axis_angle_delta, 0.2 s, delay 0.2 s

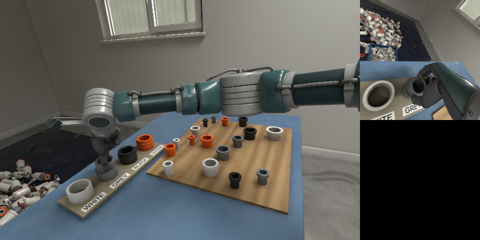R 739 -324 71, 6 3 -100, 57 -82 1, 50, tips 15 14 124, 24 79 125, 6 79 125, -11 42 56, -22 42 51. Base. Camera 376 124 406, 23 -89 -40, -97 -22 -9

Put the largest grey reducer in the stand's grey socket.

position: 0.2 0.1 -1.4; rotation: -0.53 0.85 -0.01 3.7; gripper: 5.4; thumb: 0.0 -0.3 0.0; index: 0.0 0.3 0.0; middle: 0.0 0.3 0.0; ring: 0.0 0.0 0.0; little: 0.0 0.0 0.0
base: 0.0 0.0 0.0
